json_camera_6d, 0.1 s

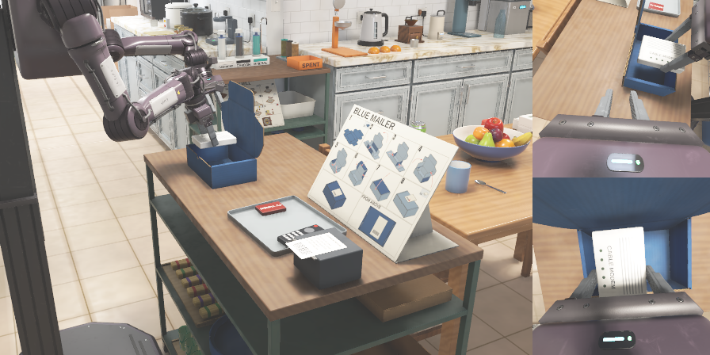R -183 -128 1829, 28 83 48, 43 34 -84, 84. L -170 -240 1985, 40 89 -21, -80 23 -55, 30. Base. Camera 1545, -1 -93 -38
{"right": {"position": [-0.183, -0.128, 1.829], "rotation": [0.857, -0.443, 0.263, 0.431, 0.336, -0.838], "gripper": 0.084}, "left": {"position": [-0.170, -0.240, 1.985], "rotation": [0.442, -0.392, -0.807, -0.803, 0.228, -0.550], "gripper": 0.030}, "base": [0.000, 0.000, 0.000]}

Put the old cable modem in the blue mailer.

{"right": {"position": [-0.186, -0.132, 1.837], "rotation": [0.857, -0.444, 0.262, 0.433, 0.341, -0.835], "gripper": 0.077}, "left": {"position": [-0.170, -0.240, 1.986], "rotation": [0.442, -0.391, -0.808, -0.804, 0.227, -0.550], "gripper": 0.030}, "base": [0.000, 0.000, 0.000]}
